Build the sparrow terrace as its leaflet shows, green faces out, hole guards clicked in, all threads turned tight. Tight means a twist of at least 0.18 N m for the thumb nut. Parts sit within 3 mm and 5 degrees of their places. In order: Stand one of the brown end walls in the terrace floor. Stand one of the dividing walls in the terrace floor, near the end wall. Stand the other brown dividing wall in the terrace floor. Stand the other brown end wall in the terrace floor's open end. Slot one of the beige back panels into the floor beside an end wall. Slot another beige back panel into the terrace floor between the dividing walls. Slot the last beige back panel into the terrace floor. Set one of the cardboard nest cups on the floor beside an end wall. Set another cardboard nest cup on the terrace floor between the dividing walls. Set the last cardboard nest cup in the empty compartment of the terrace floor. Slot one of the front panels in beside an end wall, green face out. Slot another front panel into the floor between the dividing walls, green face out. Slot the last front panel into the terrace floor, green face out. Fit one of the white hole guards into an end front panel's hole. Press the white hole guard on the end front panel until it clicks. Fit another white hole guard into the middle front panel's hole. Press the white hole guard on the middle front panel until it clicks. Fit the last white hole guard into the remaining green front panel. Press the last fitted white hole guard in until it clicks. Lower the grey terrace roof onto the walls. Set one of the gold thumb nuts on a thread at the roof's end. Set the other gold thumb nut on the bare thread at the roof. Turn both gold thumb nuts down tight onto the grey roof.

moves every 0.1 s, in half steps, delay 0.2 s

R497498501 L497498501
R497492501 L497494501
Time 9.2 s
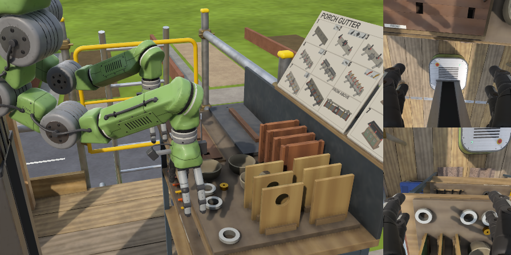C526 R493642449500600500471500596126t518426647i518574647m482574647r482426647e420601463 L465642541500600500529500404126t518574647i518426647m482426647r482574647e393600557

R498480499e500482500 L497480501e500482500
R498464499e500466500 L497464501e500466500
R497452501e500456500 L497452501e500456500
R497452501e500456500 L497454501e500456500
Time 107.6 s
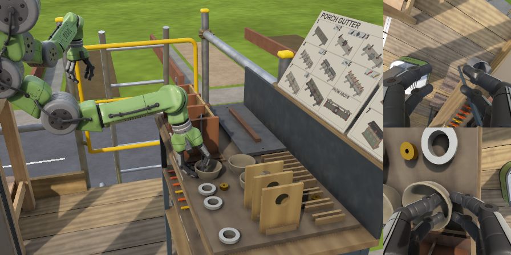C526 R501663510527596504405527485008t518487646i518511647m482513647r482488647e410603486 L369641679500600500575500566046t518531646i518469647m482469647r482531647e358593604

Rt500501499i500497499m500499499r500502499
Rt500505498i500491497m500494497r500507497
Rt500510496i500486494m500489494r500513494
Rt500512496i500484493m500486494r500516493
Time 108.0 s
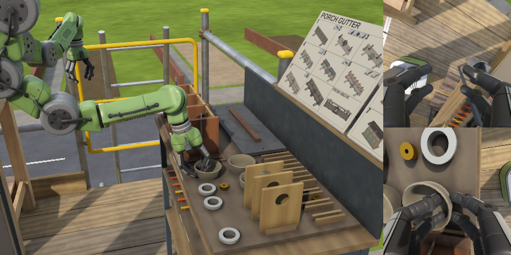C526 R500663510527596504405527485007t518488646i518511647m482510646r482489647e410603485 L369641679500600500575500566046t518531646i518469647m482469647r482531647e358593604

R501496498500502500500m500486494e499494502
R499474502498508499500t501510496r500514494e499486502 Le499500502
R492452508497518497500
R468454524496536494500
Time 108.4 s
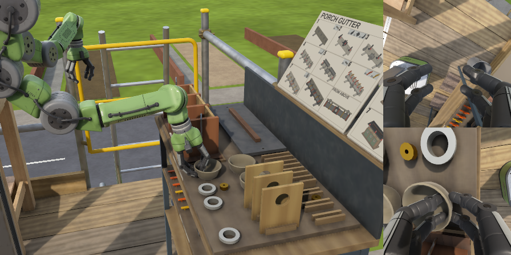C526 R500661511527596503405527488004t518489647i518510646m482509646r482491646e410601486 L369640679500600500575500566046t518531646i518469647m482469647r482531647e358592604

R439468537496548494500
R407482542499544491500
R384494539502534490500
R381502548502520490500
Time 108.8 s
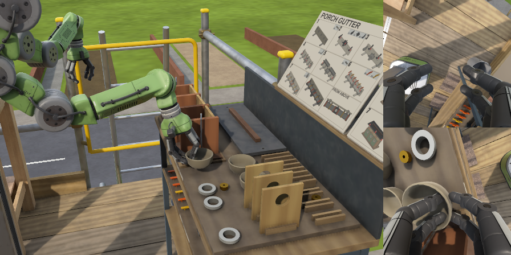C526 R492654516531595493406532511004t518489647i518510646m482509646r482491646e405601486 L369641679500600500575500566046t518531646i518469647m482469647r482531647e358593604

R391506565502506490500
R411508589501496492500
R434508607499488493500
R452506621499482493500
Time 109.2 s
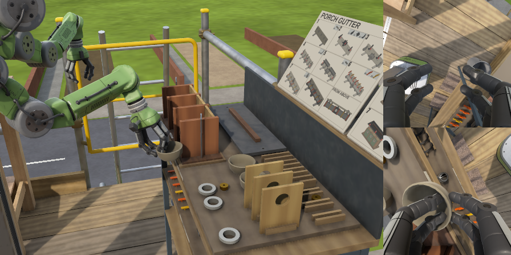C526 R466654531539592490411540522004t518489647i518510646m482509646r482491646e393602478 L369640679500600500575500566046t518531646i518469647m482469647r482531647e358593604

R461506627500480494500
R464504628500480494500
R469502628500480494500
R473500627500480494500
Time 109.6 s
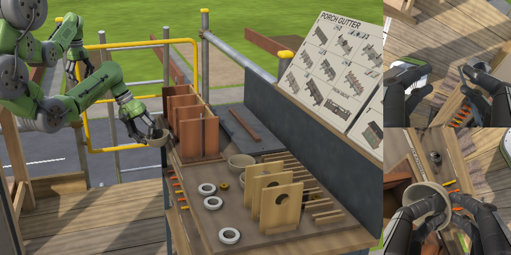C526 R457655554545589494411545512004t518489647i518510646m482509646r482491646e398603485 L369641679500600500575500566046t518531646i518469647m482469647r482531647e358593604

R474500626500478494500
R478498627502478494500
R482498620502480494500
R490496598502484494500
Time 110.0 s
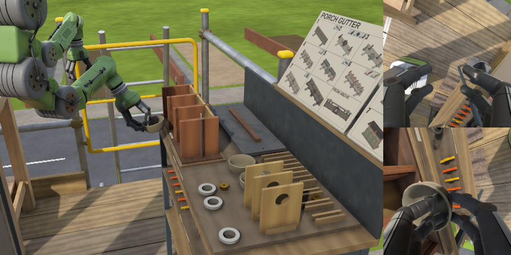C526 R452655581550587499413550499004t518489647i518510646m482509646r482491646e402602504 L369641679500600500575500566046t518531646i518469647m482469647r482531647e358593604

R492496570502488496500
R496498535503492499500
hold
hold
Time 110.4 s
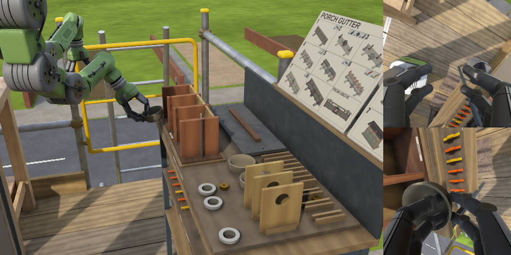C526 R449655600553585504416553491004t518489647i518510646m482509646r482491646e403598520 L369641679500600500575500566046t518531646i518469647m482469647r482531647e358593604

hold
R501498498
hold
R502498501
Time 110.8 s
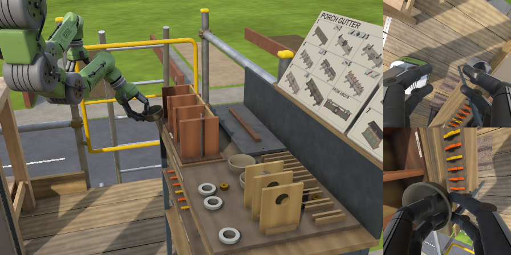C526 R449655600553585506416553490004t518489647i518510646m482509646r482491646e403598521 L369640679500600500575500566046t518531646i518469647m482469647r482531647e358593604

hold
hold
hold
R527502503t500520489i500470483m500473485r500528484
R554506510t500533477i500455464m500457467r500544466
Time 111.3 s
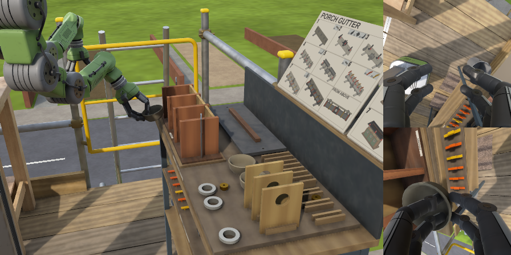C526 R450655601553585506416553490004t518489647i518510646m482509646r482491646e403597521 L369641679500600500575500566046t518531646i518469647m482469647r482531647e358593604

R570508514t500539468i500448450m500450453r500550452
R572508515r500550452
R570508514t502537470m500450452
R564506512501498498500t503536471r500549453
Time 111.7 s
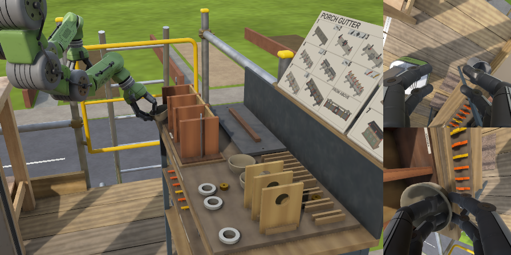C526 R459656603553585506416553490001t517492645i518509646m482508645r482493645e407596525 L369641679500600500575500566046t518531646i518469647m482469647r482531647e358593604

R551506508t503536472i500449450
R535506504
R523506501
R519506501t502529481i500456466m500458467r500541468
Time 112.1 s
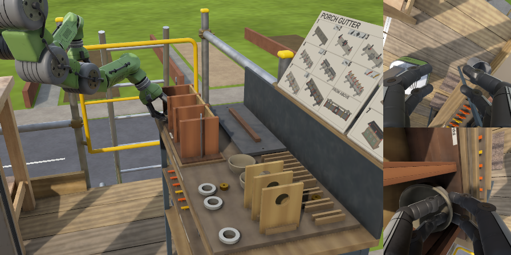C526 R473658606553585506416553490000t517493644i518509646m482508645r482493645e414593530 L369641679500600500575500566046t518531646i518469647m482469647r482531647e358593604

Rt501511495i500482492m500483492r500517492
R503502499t500499500i500500501m500500501r500500501
Ri500501500m500501500r500499500
Rt500499499i500501499m500501499r500499499
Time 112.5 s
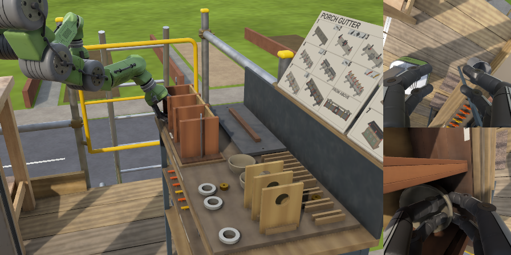C526 R477660607553585506416553490001t517492645i518509646m482508646r482493645e416591532 L369641679500600500575500566046t518531646i518469647m482469647r482531647e358593604

Rt500499499i500501499m500501499r500499499
Rt501495499i500506499m500506499r500494499
Rt502493501i500508500m500507500r500492500
Rt502492501i500508500m500507500r500491500
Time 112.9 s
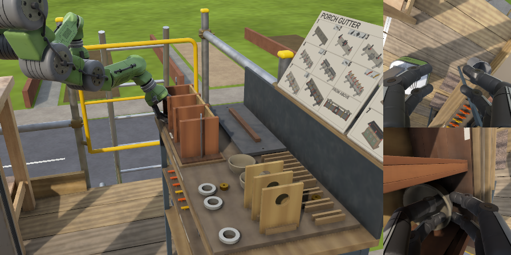C526 R477660607553585506416553490008t517488645i518512646m482511646r482489646e416591532 L369641679500600500575500566046t518531646i518469647m482469647r482531647e358593604

Rt501496502i500503501m500503501r500496501
Rt500500501m500501501
R497498497
R496498494
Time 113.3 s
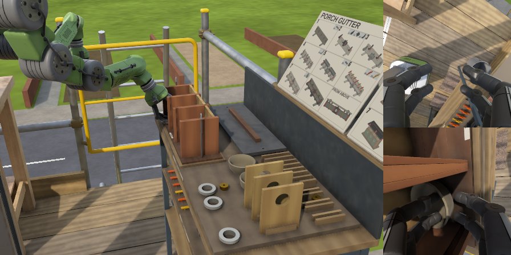C526 R477660607553585506416553490022t518481646i518519647m482518646r482481646e416591532 L369641679500600500575500566046t518531646i518469647m482469647r482531647e358593604

hold
hold
hold
R491468496t500499500i500501500m500501500r500499500
R483434493500500504500
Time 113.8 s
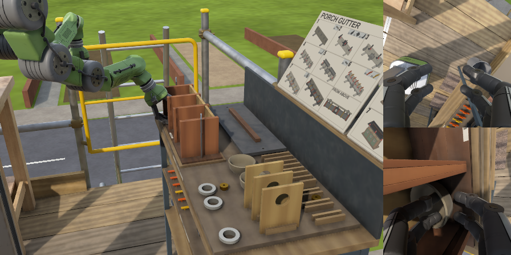C526 R477660607553585506416553490020t518482646i518518647m482518647r482482646e416592532 L369641679500600500575500566046t518531646i518469647m482469647r482531647e358593604

R494402493499500513500
R512384492498502521500
R533378483501502524500
R549386471502500522500
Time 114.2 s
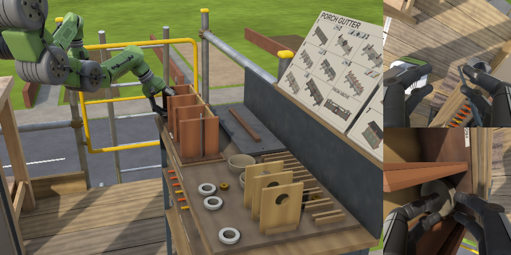C526 R475648606550587506414550489022t518481646i518519647m482519647r482481647e415590530 L369641679500600500575500566046t518531646i518469647m482469647r482531647e358593604

R562408445502500520500
R568434420501500518500
R573462398500498515500
R572480389499498513500
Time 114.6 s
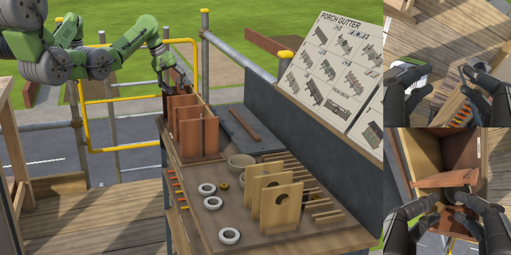C526 R484625600535593507407536490022t518481646i518519647m482519647r482481647e424581529 L369641679500600500575500566046t518531646i518469647m482469647r482531647e358593604

R572490385499498513500
R569496386500496511500
R567500385501496509500
R563504385500498506500
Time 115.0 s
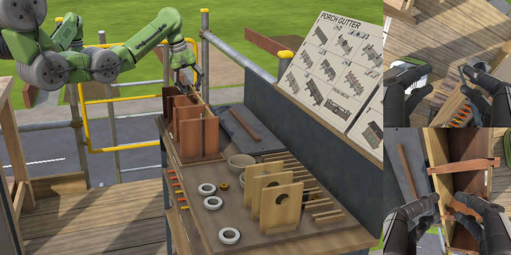C526 R501620575524597508404525488022t518481646i518519647m482519647r482481647e434580516 L369640679500600500575500566046t518531646i518469647m482469647r482531647e358593604

R560508382500498506500
R556514380500498504500
R552522381501498503500
R546534383
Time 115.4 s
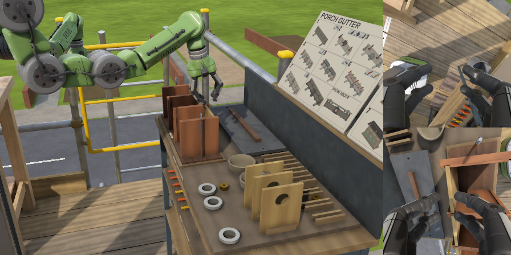C526 R513621554519598509403520486022t518481646i518519647m482519647r482481647e438580508 L369641679500600500575500566046t518531646i518469647m482469647r482531647e358593604

R533556390498498499500
R517576401496500494500
R503596419494502489500
R497602438493502486500
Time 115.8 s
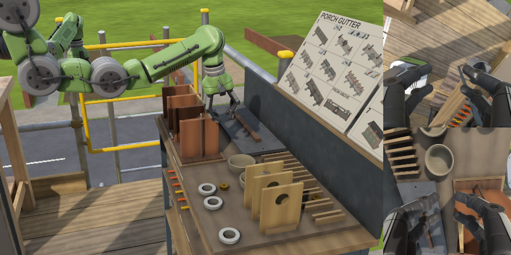C526 R523629530518598510403519485022t518481646i518519647m482519647r482481647e441584497 L369641679500600500575500566046t518531646i518469647m482469647r482531647e358593604

R501590466492502488500
R508568486496502490500
R508538497
hold
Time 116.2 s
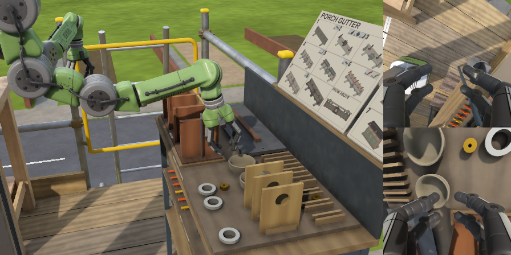C526 R524650516526596505405526485022t518481646i518519647m482519647r482481647e434595492 L369641679500600500575500566046t518531646i518469647m482469647r482531647e358593604

hold
hold
R506518500
R512538503t500502500i500497500m500497500r500503500
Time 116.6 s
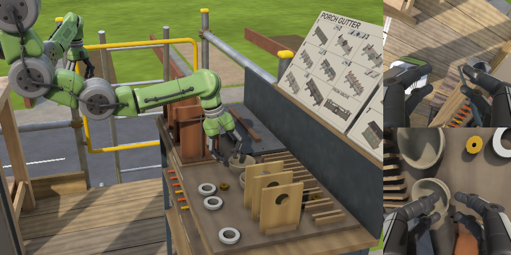C526 R525654516528596505405528485022t518481646i518519647m482519647r482481647e434596492 L369641679500600500575500566046t518531646i518469647m482469647r482531647e358593604

R516546504t500504500i500494500m500495500r500505500
R514540504t500504500m500495500
R508524501498502499500t500504500i500494500m500495500r500505500
R501510498t500504500i500494500m500495500r500505500
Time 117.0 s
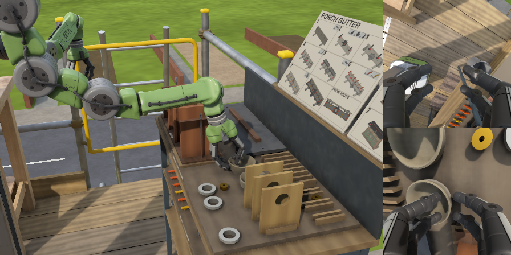C526 R528661517527596505405528485016t518484646i518516647m482516647r482484647e436596493 L369641679500600500575500566046t518531646i518469647m482469647r482531647e358593604

Rt500504500i500494500m500495500r500505500
Rt500504500i500494500m500495500r500505500
Rt500499500i500499499m500495500r500500499
R499500497t500502499i500496498m500498499r500502499
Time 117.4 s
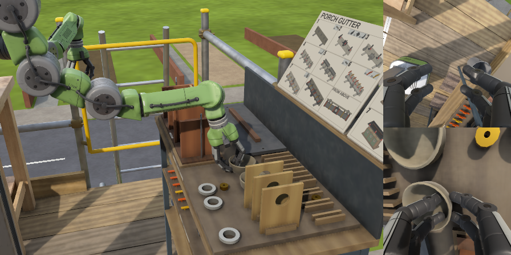C526 R528663517528596503405528486007t518488647i518511648m482511647r482488647e438596493 L369641679500600500575500566046t518531646i518469647m482469647r482531647e358593604

Rt500506498i500490496m500493497r500508497
Rt500511496i500486494m500489494r500515494
Rt500512495i500483493m500486493r500517493
R499494497r500515493
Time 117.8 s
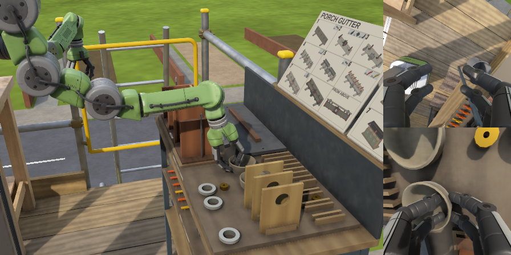C526 R528663517528596503405528486005t518488647i518509647m482509647r482490646e437596493 L369641679500600500575500566046t518531646i518469647m482469647r482531647e358593604

R494472498501504498500
R486450498502510496500
R455452499500518494500r500514494
R419468497501526492500
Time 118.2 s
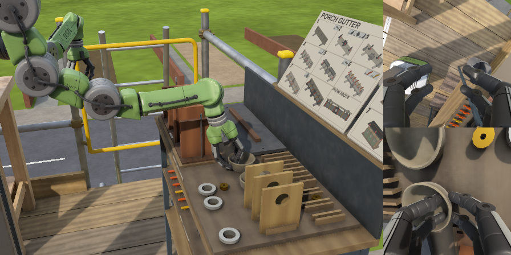C526 R528660517529596503405529488004t518489646i518509647m482508646r482491646e437596493 L369641679500600500575500566046t518531646i518469647m482469647r482531647e358593604

R390486498499528491500
R377494499499526493500
R372500501499522493500
R370504505499520493500
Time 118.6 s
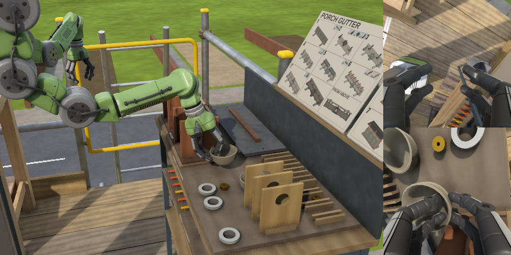C526 R510654517534594498406535505004t518489646i518509647m482508646r482491646e420601490 L369641679500600500575500566046t518531646i518469647m482469647r482531647e358593604

R372506512499514493500
R375506524499508493500
R384506545499500493500
R399506566499492493500
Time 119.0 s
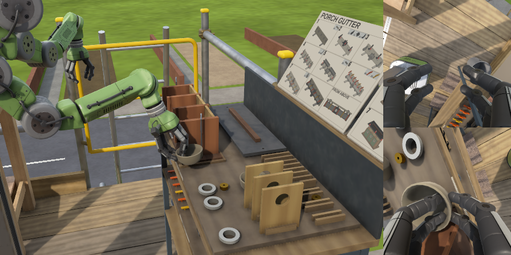C526 R483654519540591492410540516004t518489646i518509647m482508646r482491646e397604482 L369641679500600500575500566046t518531646i518469647m482469647r482531647e358593604

R422506589500484494500
R442506608500480494500
R459506619500478494500
R470504624501478492500
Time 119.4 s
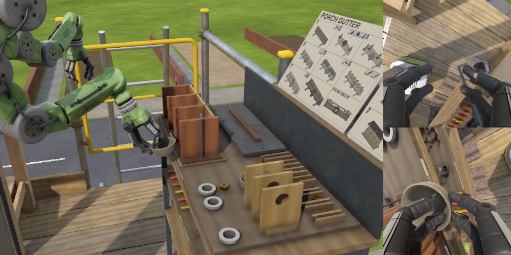C526 R463654535546589494412546509004t518489646i518509647m482508646r482491646e391604474 L369640679500600500575500566046t518531646i518469647m482469647r482531647e358593604

R477502623501478492500
R483500614500478494500
R490498591502482496500
R493498564503488497500
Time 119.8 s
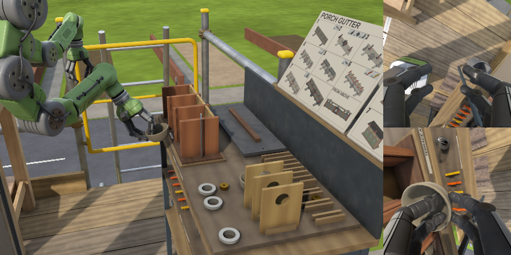C526 R457655561552586501414552496004t518489646i518509647m482508646r482491646e398605485 L369641679500600500575500566046t518531646i518469647m482469647r482531647e358593604

R497500533
R498500510
R500500500500498500500
hold
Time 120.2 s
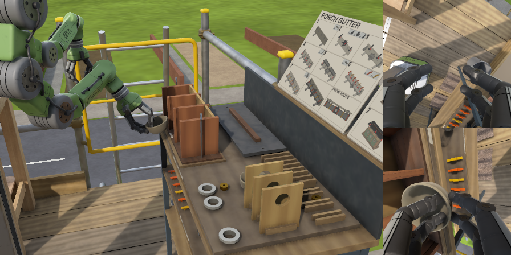C526 R456655573553585506416553491004t518489646i518509647m482508646r482491646e400605495 L369641679500600500575500566046t518531646i518469647m482469647r482531647e358593604

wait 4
R501500498
hold
R501500498
hold
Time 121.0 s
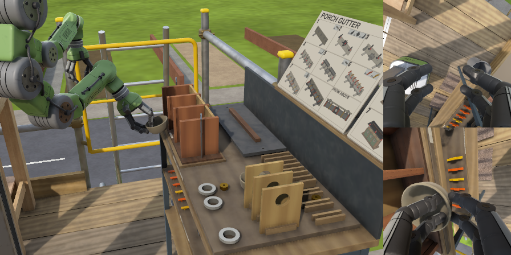C526 R456655573553585506416553490004t518489646i518509647m482508646r482491646e400605495 L369641679500600500575500566046t518531646i518469647m482469647r482531647e358593604

hold
R528502505t501521489i499470482m499472484r499527485
R556506510t501534477i499455463m499457465r499543466
R570508514t501540468i500448448m500450451r500550452
R573510513
R574508515t502538470
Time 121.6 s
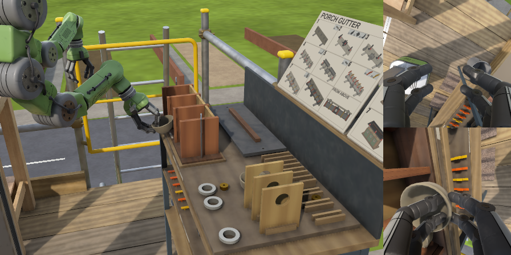C526 R464656575553585506416553490001t518491646i518508646m482507646r482492645e402605498 L369640679500600500575500566046t518531646i518469647m482469647r482531647e358593604

R568508513r499549454
R553506509
R537506505
R524508504
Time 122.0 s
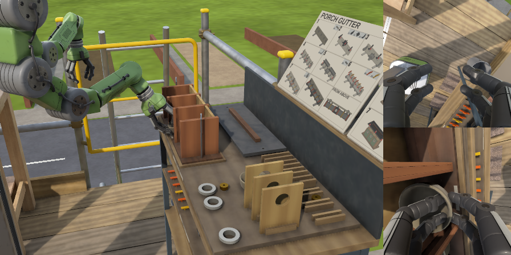C526 R479658578553585505416553490000t517492645i518508646m482507645r482492645e409604505 L369641679500600500575500566046t518531646i518469647m482469647r482531647e358593604

R518508503t501530480i499456465m499458467r499541469
R509506499t500511495i500482492m500483492r500517493
R503502499t500499500i500500501m500500501r500500501
Ri500501500m500501500r500499500
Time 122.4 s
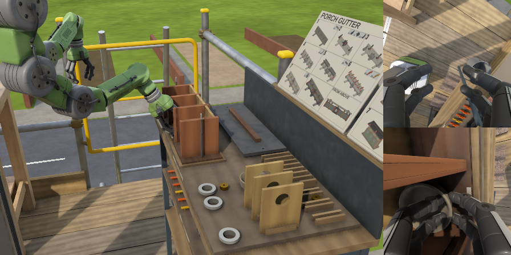C526 R484660579553585506416553490001t517492645i518508646m482507646r482492645e412603509 L369641679500600500575500566046t518531646i518469647m482469647r482531647e358593604

Rt501499499i500501499m500501499r500499499
Rt501499499i500502499m500501499r500499499
Rt501495499i500506499m500506499r500495499
Rt501493501i500509500m500509500r500493500
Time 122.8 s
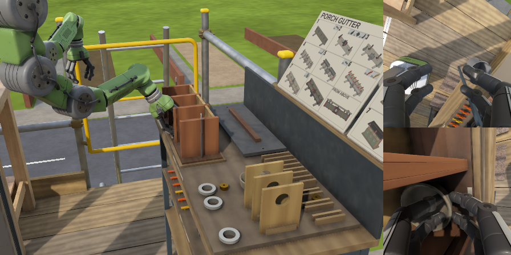C526 R484660579553585506416553490006t517488645i518511647m482510646r482489646e412603509 L369641679500600500575500566046t518531646i518469647m482469647r482531647e358593604

Rt501492501m500507500r500492500
Rt500496502i500504501m500504501r500496501
Rt500500501i500501500
Ri500499500
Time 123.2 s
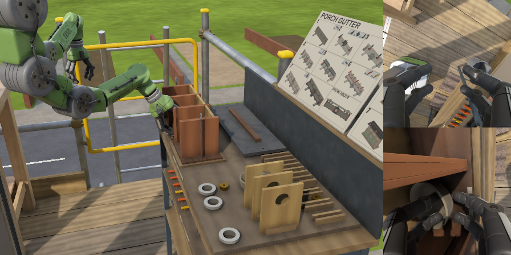C526 R484660579553585506416553490022t518481646i518519646m482517646r482482646e412603509 L369641679500600500575500566046t518531646i518469647m482469647r482531647e358593604

R499498497
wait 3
R491466496501500503500t500499500i500501500m500501500r500499500
R485430494500500504500
R500400494501502509500
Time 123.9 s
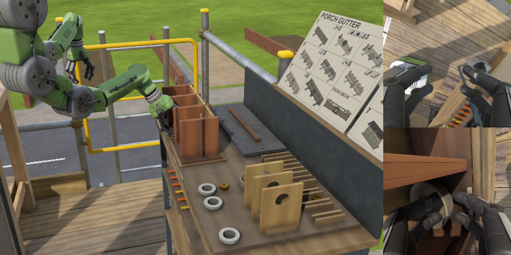C526 R484660579553585506416553490020t518482647i518518647m482518647r482482646e412603509 L369641679500600500575500566046t518531646i518469647m482469647r482531647e358593604

R523384492498504514500
R545378486499504519500
R563386474501506518500
R576412447502506516500
